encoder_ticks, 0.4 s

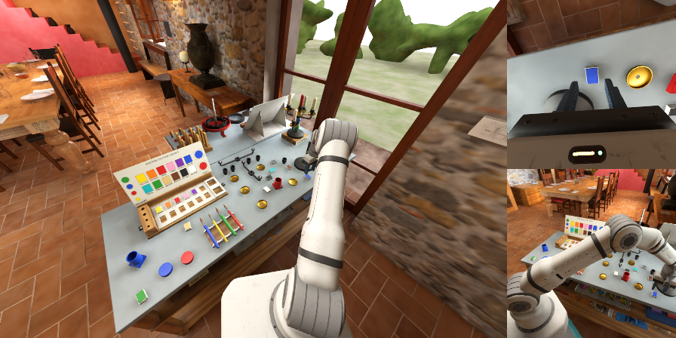R joints 26 55 72 -1 53 -48, 662 -291 65, 0 -1 -100, -38 92 -1, 44. Torso joints 448. Base. Camera 6 138 745, 72 -11 -68, -15 -99 0
2340,2669,2869,2042,2650,1505,44,448,0,0,2048

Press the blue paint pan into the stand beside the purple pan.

2340,2676,2867,2042,2645,1504,44,448,0,0,2048
